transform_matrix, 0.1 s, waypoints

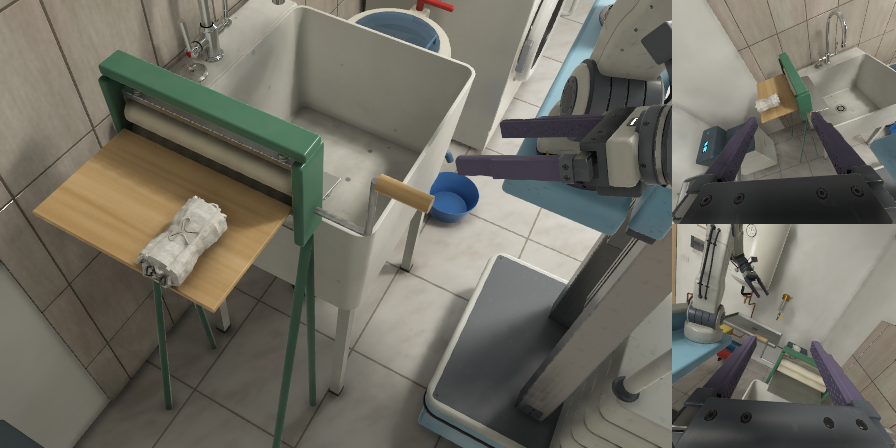R 596 -65 811, -16 98 -7, 93 17 32, 80. L 374 460 774, 85 -6 -52, -19 -96 -21, 80. Camera 326 887 1185, 26 -53 -81, -87 -49 3
right matrix: -0.328 0.931 -0.158 0.596 0.014 0.172 0.985 -0.065 0.945 0.321 -0.069 0.811; gripper: 0.080
left matrix: 0.486 -0.189 0.854 0.374 -0.274 -0.960 -0.056 0.460 0.830 -0.206 -0.518 0.774; gripper: 0.080

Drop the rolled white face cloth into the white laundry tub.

right matrix: -0.328 0.931 -0.159 0.596 0.014 0.173 0.985 -0.065 0.945 0.321 -0.070 0.793
left matrix: 0.486 -0.189 0.853 0.374 -0.274 -0.960 -0.056 0.460 0.830 -0.206 -0.518 0.755
